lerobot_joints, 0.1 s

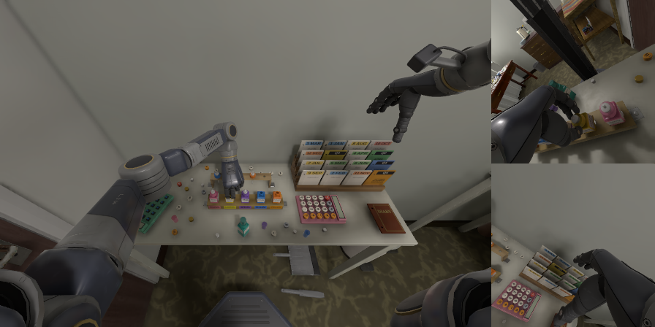R joints 68 92 -50 96 80 -96 24, 484 -343 434, 0 0 -100, 100 0 0, 96, tips 15 -12 123, 21 106 124, 4 106 125, -13 107 122, -28 104 102. L joints 0 72 -83 29 100 -106 -139, 501 62 95, -1 0 -100, 98 20 -1, 20, tips 13 -28 125, 24 -65 126, 6 -61 125, -11 -43 56, -22 -42 51. Torso joints 635. Base. Head 0 48. Camera 114 -2 694, 67 0 -74, 0 -100 0
{"right_j1.pos": 68.3, "right_j2.pos": 92.3, "right_j3.pos": -49.9, "right_j4.pos": 95.8, "right_j5.pos": 79.6, "right_j6.pos": -96.3, "right_j7.pos": 23.8, "right_grip.pos": 100, "right_thumb_x.pos": 14.9, "right_thumb_y.pos": -12.0, "right_thumb_z.pos": 123.1, "right_index_x.pos": 21.1, "right_index_y.pos": 105.6, "right_index_z.pos": 124.2, "right_middle_x.pos": 3.9, "right_middle_y.pos": 106.3, "right_middle_z.pos": 125.3, "right_ring_x.pos": -12.5, "right_ring_y.pos": 106.7, "right_ring_z.pos": 121.6, "right_little_x.pos": -28.1, "right_little_y.pos": 104.4, "right_little_z.pos": 102.2, "left_j1.pos": 0.4, "left_j2.pos": 72.3, "left_j3.pos": -83.4, "left_j4.pos": 29.0, "left_j5.pos": 100.0, "left_j6.pos": -106.2, "left_j7.pos": -138.7, "left_grip.pos": 21, "left_thumb_x.pos": 13.4, "left_thumb_y.pos": -28.2, "left_thumb_z.pos": 124.6, "left_index_x.pos": 23.7, "left_index_y.pos": -64.9, "left_index_z.pos": 125.7, "left_middle_x.pos": 5.6, "left_middle_y.pos": -61.1, "left_middle_z.pos": 125.0, "left_ring_x.pos": -10.5, "left_ring_y.pos": -43.2, "left_ring_z.pos": 55.7, "left_little_x.pos": -22.0, "left_little_y.pos": -41.7, "left_little_z.pos": 50.9, "t1.pos": 634.9, "forward.pos": 0.0, "left.pos": 0.0, "turn_left.pos": 0.0, "pan.pos": 0.0, "tilt.pos": 48.0}

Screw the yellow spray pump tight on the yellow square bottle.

{"right_j1.pos": 68.2, "right_j2.pos": 92.3, "right_j3.pos": -49.9, "right_j4.pos": 95.8, "right_j5.pos": 79.6, "right_j6.pos": -96.3, "right_j7.pos": 23.8, "right_grip.pos": 100, "right_thumb_x.pos": 14.9, "right_thumb_y.pos": -12.0, "right_thumb_z.pos": 123.1, "right_index_x.pos": 21.1, "right_index_y.pos": 105.6, "right_index_z.pos": 124.3, "right_middle_x.pos": 3.9, "right_middle_y.pos": 106.3, "right_middle_z.pos": 125.3, "right_ring_x.pos": -12.6, "right_ring_y.pos": 106.7, "right_ring_z.pos": 121.6, "right_little_x.pos": -28.1, "right_little_y.pos": 104.3, "right_little_z.pos": 102.2, "left_j1.pos": 0.6, "left_j2.pos": 72.3, "left_j3.pos": -83.5, "left_j4.pos": 29.2, "left_j5.pos": 99.8, "left_j6.pos": -106.1, "left_j7.pos": -138.6, "left_grip.pos": 26, "left_thumb_x.pos": 13.4, "left_thumb_y.pos": -25.2, "left_thumb_z.pos": 124.6, "left_index_x.pos": 23.7, "left_index_y.pos": -68.9, "left_index_z.pos": 125.7, "left_middle_x.pos": 5.6, "left_middle_y.pos": -65.1, "left_middle_z.pos": 125.0, "left_ring_x.pos": -10.3, "left_ring_y.pos": -42.7, "left_ring_z.pos": 55.7, "left_little_x.pos": -21.4, "left_little_y.pos": -41.2, "left_little_z.pos": 51.4, "t1.pos": 634.9, "forward.pos": 0.0, "left.pos": 0.1, "turn_left.pos": 0.0, "pan.pos": -0.1, "tilt.pos": 48.0}
